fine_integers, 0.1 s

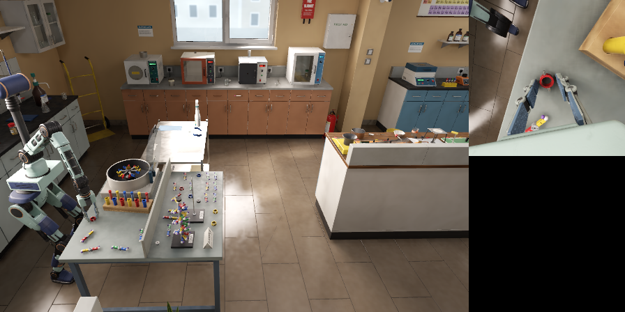R 454 -191 28, 1 0 -100, 73 68 0, 46. Base. Camera 1450 -1583 1351, -4 86 -51, 100 6 1
45385,-19068,2764,12573,28731,34,4592,0,0,0

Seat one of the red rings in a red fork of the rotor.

45381,-19067,2780,12575,28730,35,2894,1,0,0
